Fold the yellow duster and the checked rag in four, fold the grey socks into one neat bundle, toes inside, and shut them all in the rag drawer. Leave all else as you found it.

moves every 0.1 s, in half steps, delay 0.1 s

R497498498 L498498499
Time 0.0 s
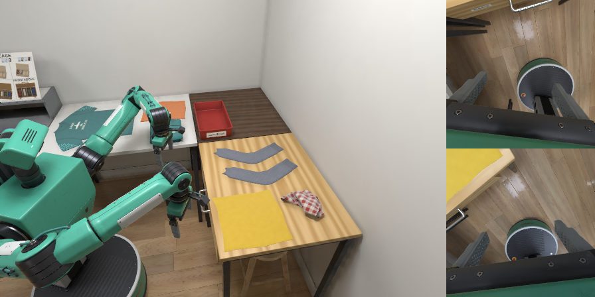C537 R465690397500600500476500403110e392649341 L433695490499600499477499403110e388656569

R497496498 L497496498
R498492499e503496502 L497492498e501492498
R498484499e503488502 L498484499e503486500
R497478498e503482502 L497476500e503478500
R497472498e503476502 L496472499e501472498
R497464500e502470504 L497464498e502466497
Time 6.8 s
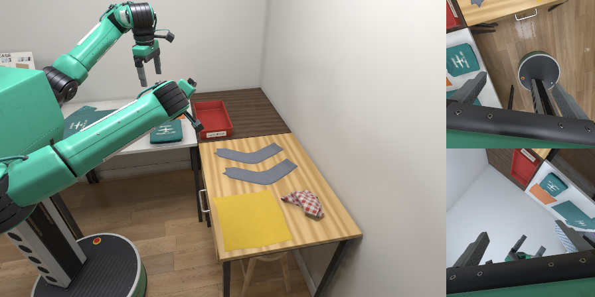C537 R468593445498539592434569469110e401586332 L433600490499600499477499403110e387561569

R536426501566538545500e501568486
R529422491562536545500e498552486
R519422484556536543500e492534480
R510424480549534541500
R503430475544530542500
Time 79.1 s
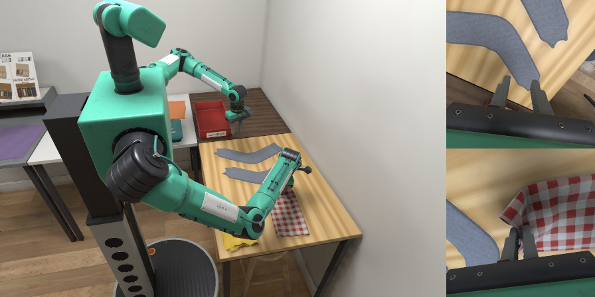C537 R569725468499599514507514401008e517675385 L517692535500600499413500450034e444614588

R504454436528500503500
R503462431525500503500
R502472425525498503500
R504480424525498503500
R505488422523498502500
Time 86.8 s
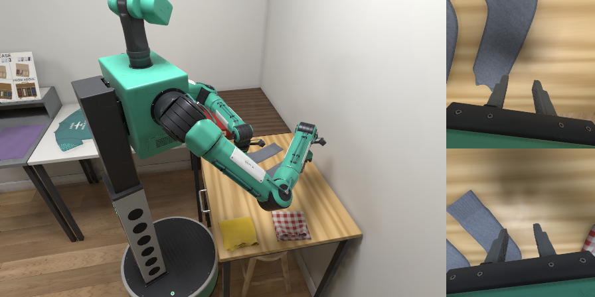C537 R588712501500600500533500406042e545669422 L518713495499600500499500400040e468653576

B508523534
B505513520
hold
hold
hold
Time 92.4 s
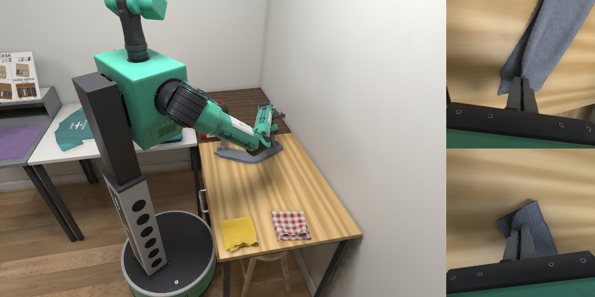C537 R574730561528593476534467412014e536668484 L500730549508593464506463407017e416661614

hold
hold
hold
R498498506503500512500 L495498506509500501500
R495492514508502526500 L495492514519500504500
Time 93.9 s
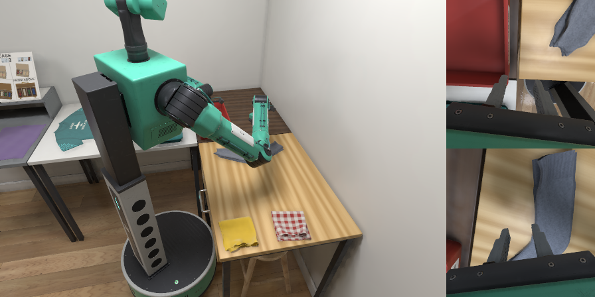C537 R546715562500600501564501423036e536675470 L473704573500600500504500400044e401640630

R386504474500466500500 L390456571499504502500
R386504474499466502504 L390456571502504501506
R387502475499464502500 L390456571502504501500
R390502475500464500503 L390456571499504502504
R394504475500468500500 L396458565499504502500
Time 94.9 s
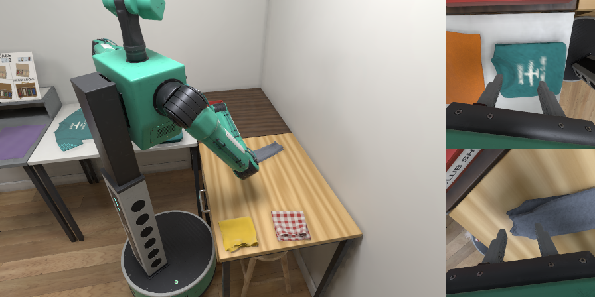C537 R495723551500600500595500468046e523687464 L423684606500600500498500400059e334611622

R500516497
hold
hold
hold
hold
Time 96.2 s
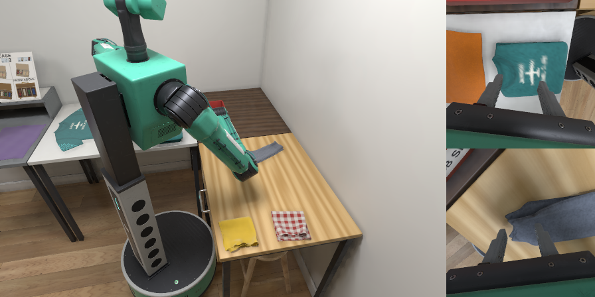C537 R495727551500600500595500468046e523687463 L423684606500600500498500400059e334611622

R489536495496500485500
R492528497499500492500
R501518496
R509512494
R513510492500500500488
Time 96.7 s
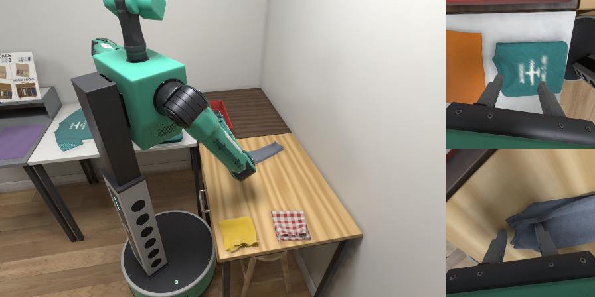C537 R493733551508600498595492469047e520688464 L423684606500600500498500400059e334611622

R517508490
R520506490497500498481
R517504490
R513504492500500500490
R513504492500502500490
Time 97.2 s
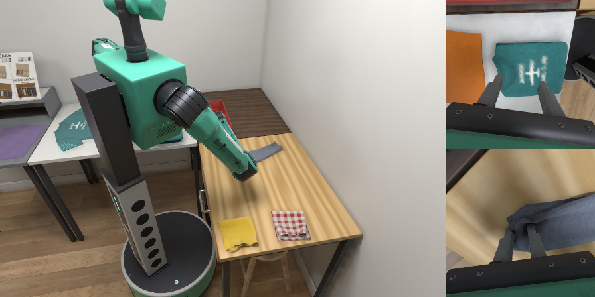C537 R497733550508600498595492469014e522687463 L423684606500600500498500400059e334611623

R507504493500500500493
R506504495500500500493
hold
R501504496
hold
R501504496500500500490
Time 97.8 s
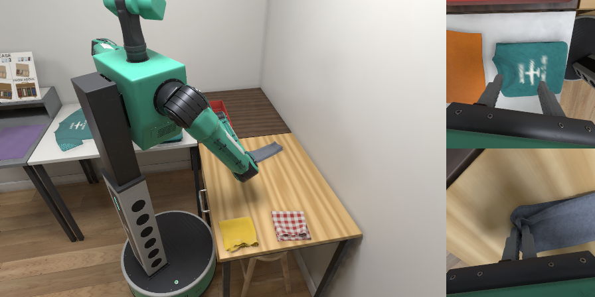C537 R498733549508600498595492469006e523687462 L423684606500600500498500400059e334611622

hold
hold
R501496496501498506500
R505488496501496513500
R512472494502492521500
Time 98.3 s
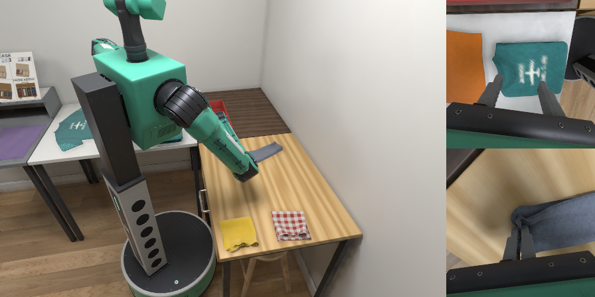C537 R498733549507600498595493469003e523687462 L423684606500600500498500400059e334611622

R519456494503490527500
R531450491503488527500
R544448490501484526500
R557452487502484524500
R565460485504484522500
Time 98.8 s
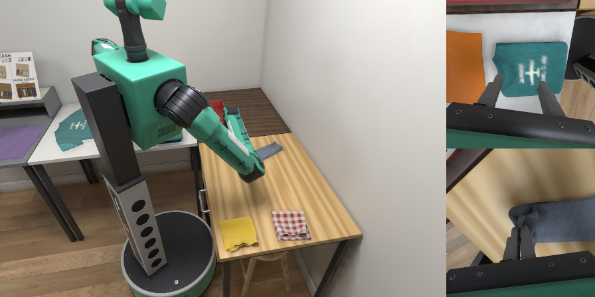C537 R507721547483598499597517481003e532681456 L423684606500600500498500400059e334611622

R572472483504486522500
R576480484505486521500
R576492484505486521500
R575504482505486521500
R572516483506486522500
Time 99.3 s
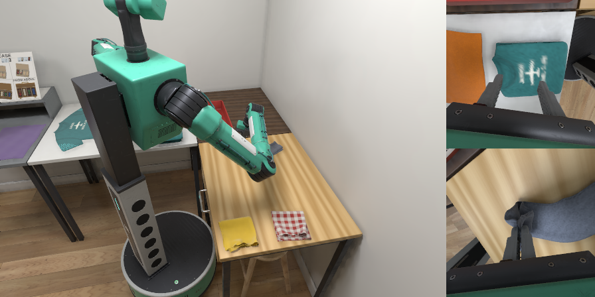C537 R527716544463593499593537495003e540675451 L423684606500600500498500400059e334611622

R566530484508486520500
R555544485507490515500
R541550491503494510500
R525540493502496504500
R511526495502498501522
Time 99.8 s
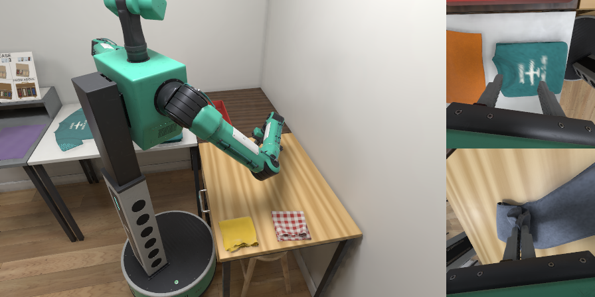C537 R541725541450587499586550505003e541674452 L423684606500600500498500400059e333611622

R502512497 L500498497
hold
hold
hold
hold
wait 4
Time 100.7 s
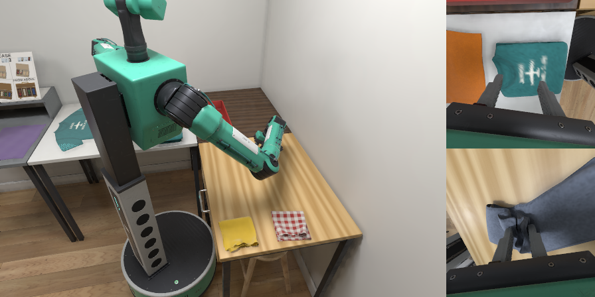C537 R543729540450586499586550506025e541674452 L423684606500600500498500400059e334611622

R507498497
R517498497500500497500
R528498498499500487500
R538500498500500476500
R540498499501500461500
R538490498502500452500
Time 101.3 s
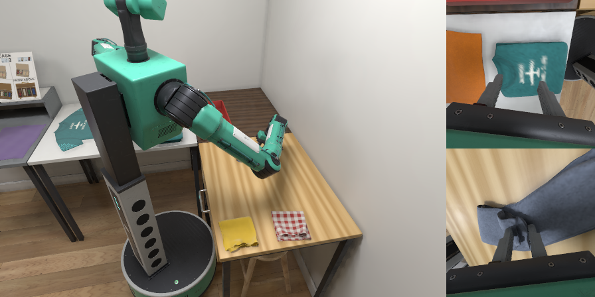C537 R550729541461592499592539506025e543672451 L423684606500600500498500400059e334611622

R534464497502500460500
R533438502502496474503
R543434519502486484500
R555448537503474490505
R571476559503460490500
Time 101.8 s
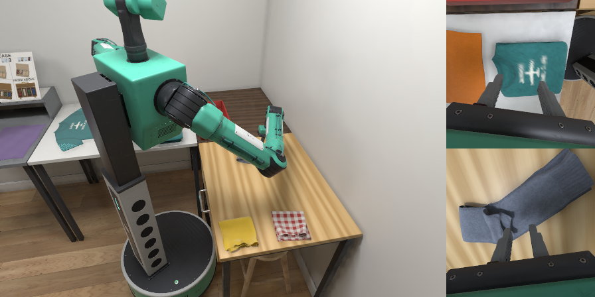C537 R559718542488599500599512511028e548667451 L423684606500600500498500400059e334611622

R582500571502450487504
R579514572504450488500
R567522558504456488500
R541534535503472492500
R519542514502488497500
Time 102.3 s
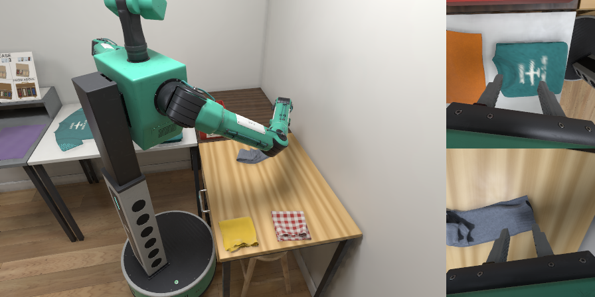C537 R580719561499600499585501552037e550657473 L423684606500600500498500400059e334611622

R506540502502496497500
R501528498
R498514499
hold
hold
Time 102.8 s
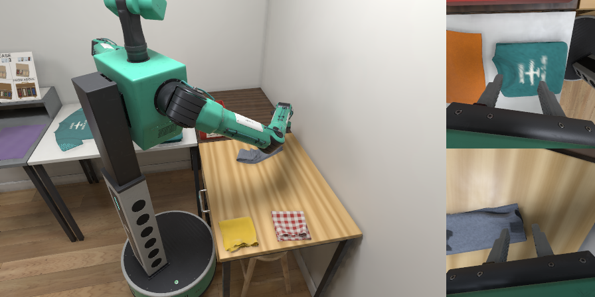C537 R581727562501600500583500555037e548659475 L423684606500600500498500400059e333611622

hold
R499502494499500502500
R496518495496498509500
R494534495491498516500
R494534495492498511500
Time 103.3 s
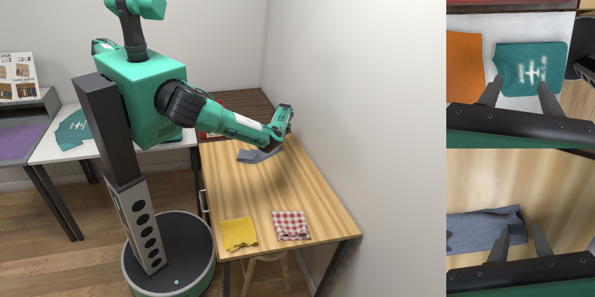C537 R581730562496600498583505556037e547659477 L423684606500600500498500400059e333611622

R494522498
R495514494
R491512491500500500491
R488510489
R487506488499500502488
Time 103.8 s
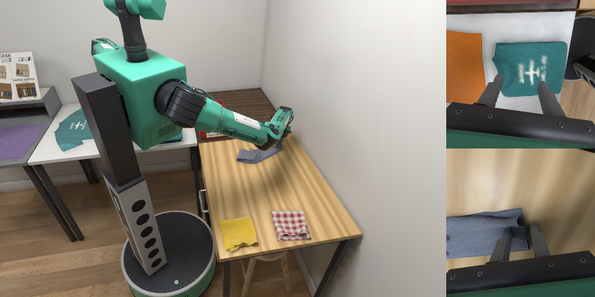C537 R580733562493600495582508556029e545659481 L423684606500600500498500400059e334611622

R487506488
R490506490500500500490
R490506490500500500490
R491506489500500500489
hold
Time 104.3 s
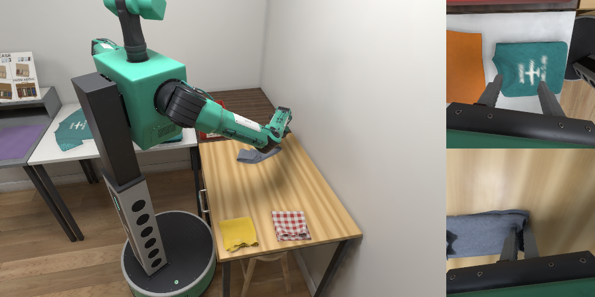C537 R577733560493600495582509556005e546660478 L423684606500600500498500400059e334611622

hold
hold
R496504495
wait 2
R496498495504502495500
R495488494505506489500
R491472491507508480500
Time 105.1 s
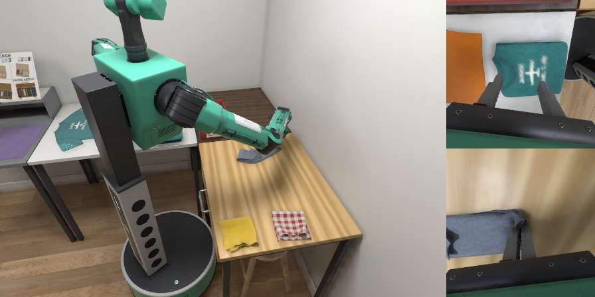C537 R577733560494600496583507556004e546661476 L423684606500600500498500400059e334611622

R485458489510510473500
R472448484511512471500
R461444482510514473500
R450446476509516474500
R442450475509516474500
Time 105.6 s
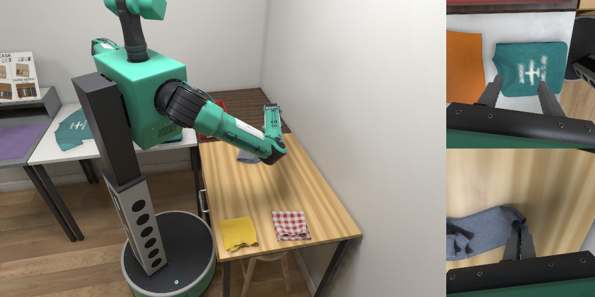C537 R571722557517598504587483546004e549663462 L423684606500600500498500400059e333611622

R435458470508516476500
R432466468508514476500
R427476467509514477500
R427484467510514475500
R426496466510514475500
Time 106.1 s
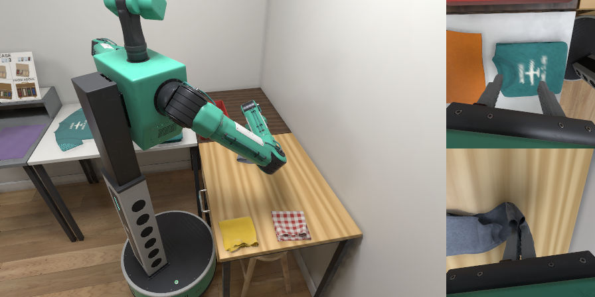C537 R551711548542590508585457530004e546669452 L423684606500600500498500400059e334611622

R427506467512514477500
R431518470513512475500
R434530472512512477500
R444546475510510483500e468532497
R458554479507506487500
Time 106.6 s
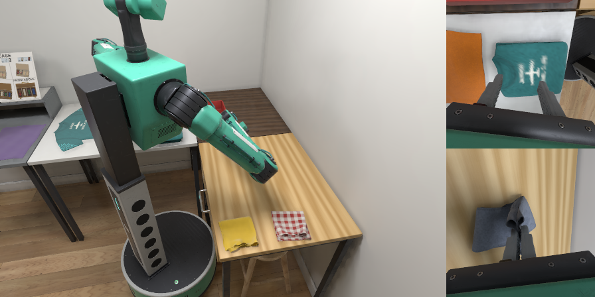C537 R534714541561579511577438515004e538677450 L423684606500600500498500400059e334611622

R475546487505502494500
R487530493501500498518
R495516494500500500500
R498504496
hold
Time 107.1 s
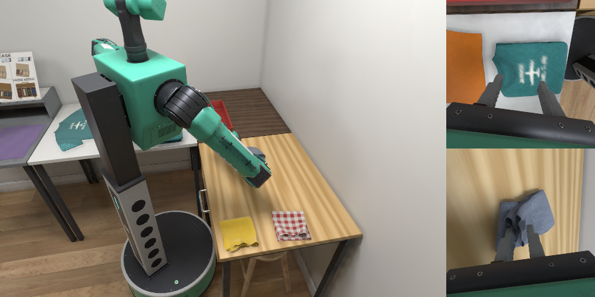C537 R527725538566574512574433511022e533681448 L423684606500600500498500400059e334611622

hold
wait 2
R491498496499500512500
R480498493497500525500
R469498492492500541500
R460500491489500556500 L501498496
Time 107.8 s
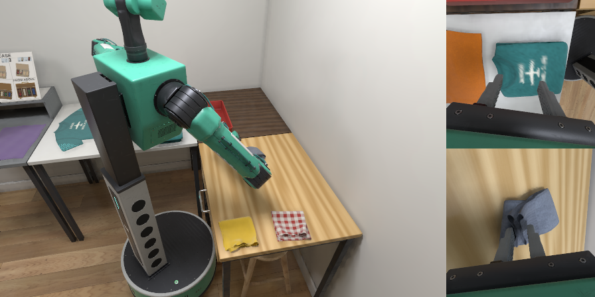C537 R525725538559580511579440512022e533682447 L423684606500600500498500400059e334611622

R458498489488500561500 L507500490500502500500
R463492490490500555500 L518502476501504498500
R473480493494500535500 L540508448505508496500e556522528
R482468494497500518500 L565512421508512496500e596538545
R488460496 L579516404509514494500
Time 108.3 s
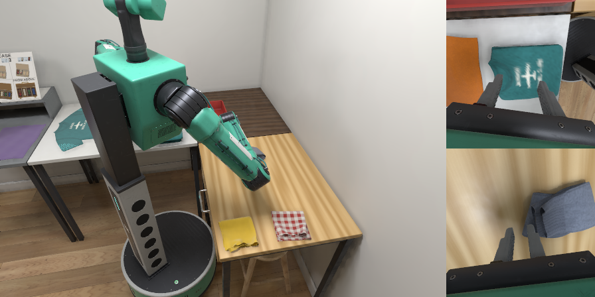C537 R516723536516599503597483515022e532682445 L427685600501600501495501400059e339613626

R492456497 L583518395510516493500
R498454499500502500500e515488516 L585520393510516493500
R510458500500506500503e530474517 L581522398510514493496
R545468510500516503500e548456515 L571532408507514493500
R581474521501528506504e545456513 L563540420507516493491
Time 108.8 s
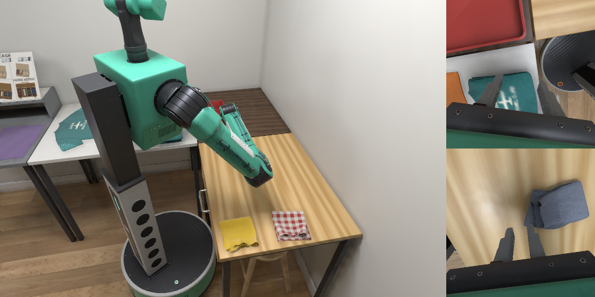C537 R515712536513599503598486514025e536679449 L449691574508599510482511402058e380632634

R608480529501536506500 L556548429509516494500
R621484531501540506504 L551552433509514494494
R627484533503540507500 L548552434509514491500
R627484535503540507504 L549552436509514491494e580544457
R626484534504542505500 L549554436507514493500
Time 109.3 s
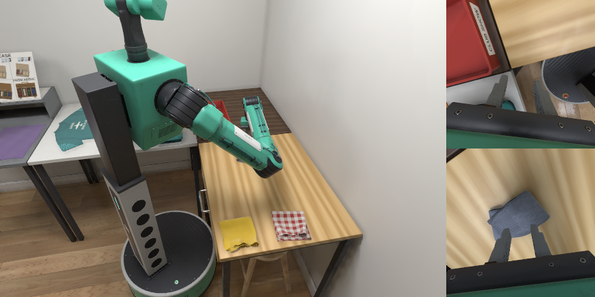C537 R544706544508600500598492482033e544670453 L465704555515597516469520407043e408649625

R626484534502542504504 L550554438507514493494
R626484534502540504500 L549552436509514494500
R620484532502538504500 L545548438509514494500
R593488525502532504500 L534538453506512495500
R561492517502522501500 L522524469504508495500
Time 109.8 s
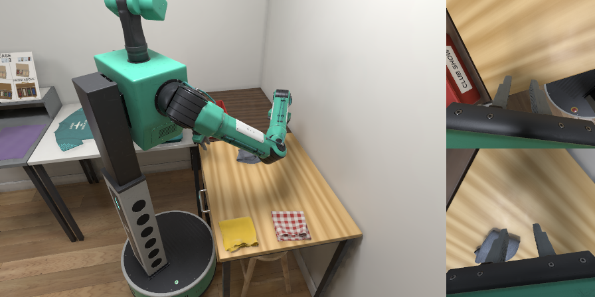C537 R581703554500600500583500444041e549660468 L479720536523595522458530415031e430661608

R527494510501510498500 L509512484
R506496502500502497503 L499502494498500499497
hold
L498498499500500500500
hold
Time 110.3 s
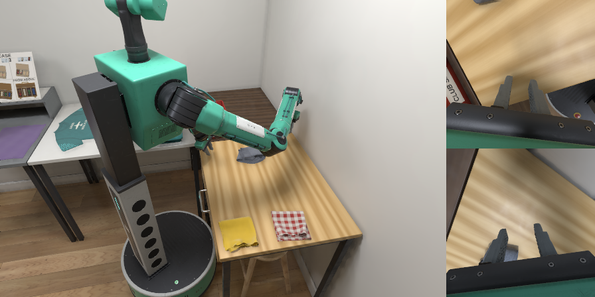C537 R587702556500600500578500438044e550659471 L481723534525594522457532416028e431662606

hold
hold
L497498500
hold
R497496500 L496498502e502492504
R496496502
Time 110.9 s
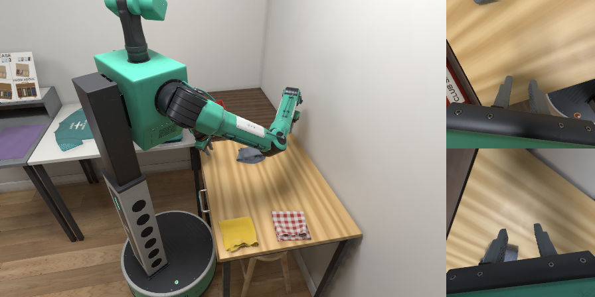C537 R587702556500600500579500438044e550659471 L481723534525594522457532416028e432662606

L496500502
hold
hold
L498498499
B499500498
B494501489
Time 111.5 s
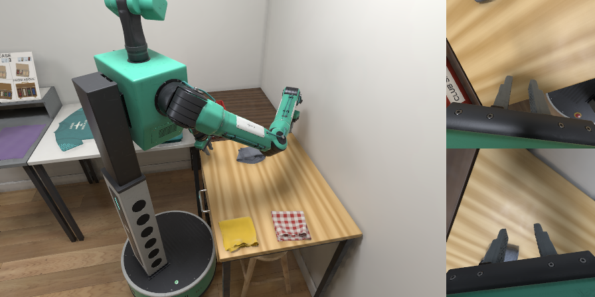C537 R586702556500600500578500438044e550659470 L481723534525594522456532416028e432661606

B487503475
B480504461
B474505450
B468506440
B465508432
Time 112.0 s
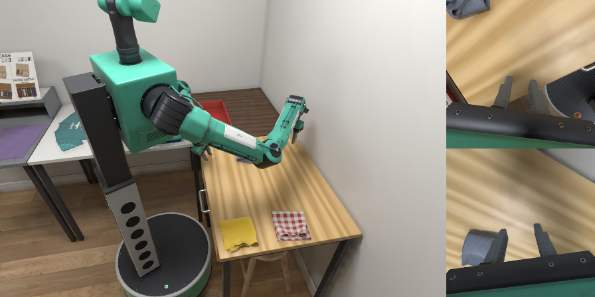C537 R586702528500600500570500428044e541659452 L479723520528594519446532422028e438662600

B463509428
R496498502 B462509426
B462508426
B464508430
B467507437
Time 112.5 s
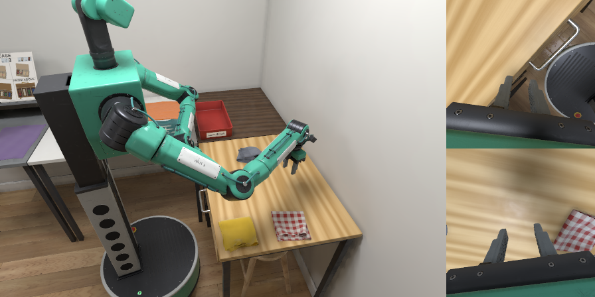C537 R574702471500600500548500412044e510659411 L469723492532594511427532440028e451662580

B472506446
R499498504500500500500 B478504456
B485503469
B492501484
hold
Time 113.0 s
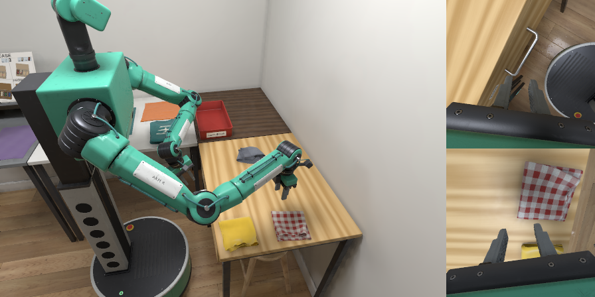C537 R559702439500600500532500405044e483659388 L459723477533594505418532453028e457661566

hold
hold
hold
hold
hold
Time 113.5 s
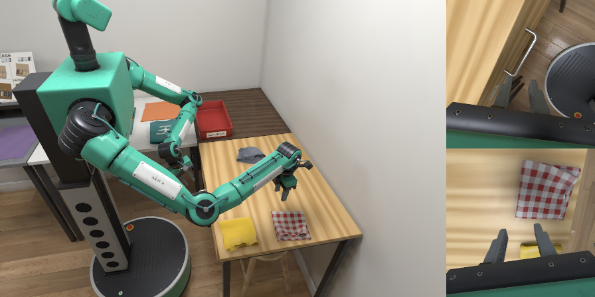C537 R559702438500600500532500405044e482659387 L459723477533594505418532453028e457661565

hold
hold
L500506497505506494500
L500514493509512487500
L503530492513520482500
